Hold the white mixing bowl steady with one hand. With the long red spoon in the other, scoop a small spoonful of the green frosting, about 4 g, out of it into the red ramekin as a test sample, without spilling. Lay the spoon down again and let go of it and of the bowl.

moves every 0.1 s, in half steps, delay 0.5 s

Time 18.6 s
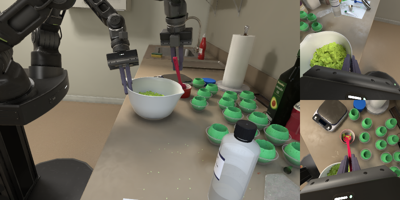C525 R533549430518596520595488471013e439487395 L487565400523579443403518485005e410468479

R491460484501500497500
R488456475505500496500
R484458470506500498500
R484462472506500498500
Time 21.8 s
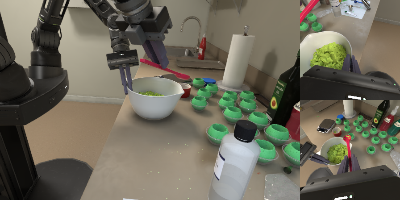C525 R510532367542577548580494440013e403468362 L487565400523579443403518485005e410468479

R470528426510512494500
R474540441510510494500
R481558464512508491500
R487574484511508489500
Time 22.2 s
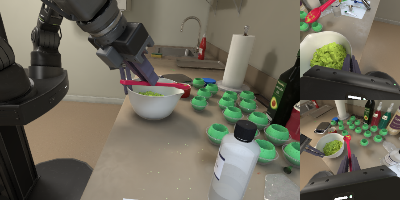C525 R503537347549570552574498433013e400469357 L487565400523579443403518485005e410468479

R491586499510506487500e510528470
R495592509510506487500e514534466
R496592510509506490500
R496588510509504490500
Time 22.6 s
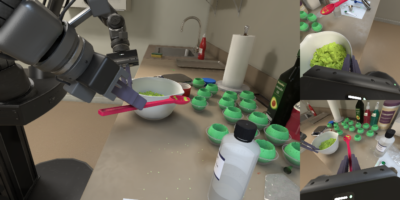C525 R498548333558561554568500427013e402473352 L487565400523579443403518485005e410468479

R496576510507504491500
R497560508504504494500
R498540505
R497526503502500499500
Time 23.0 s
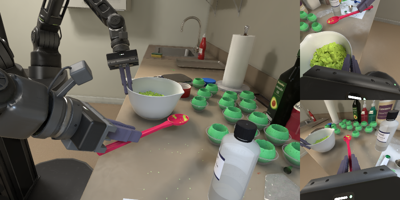C525 R497566334565553555565500424013e405480345 L487565400523579443403518485005e410468479

R499514503
R499506503
hold
hold
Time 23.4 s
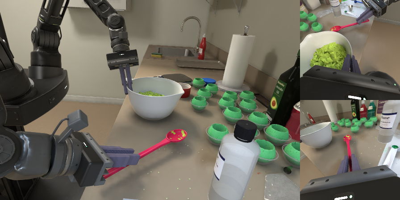C525 R497581335568547556563500423013e409488340 L487565400523579443403518485005e410468479

R498498501
R498498501499500498527 L498500501498500501531
hold
hold
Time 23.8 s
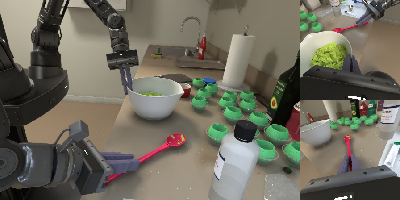C525 R497583336568547556563501423013e410489339 L487565400523579443403518485005e410468479

hold
hold
hold
L496496501500500500500
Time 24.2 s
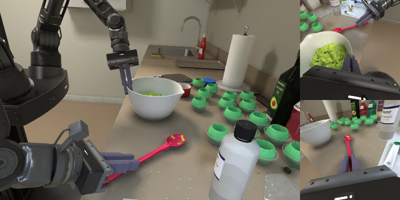C525 R497583335568547556563500423013e410489339 L487565400523579443403518485005e410468479

hold
hold
R496494501 L497492503
R494486500 L495484504
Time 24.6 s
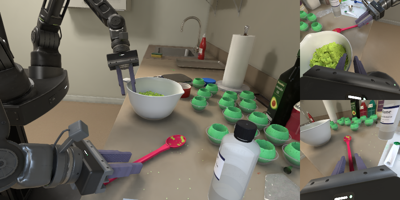C525 R497583335568547556563500423040e410489339 L487565400523578442403518485036e410468479

R490472496 L493468503
R486460491 L489452504
R476448484 L487436510
R470438478 L486428514
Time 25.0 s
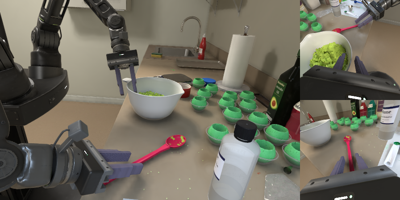C525 R497582335568547556563500423040e410489339 L487564400523579443403518485036e410468479

R467434477 L485424517
R467438477 L486428519
R475454482 L489446515
R483472490 L493466509
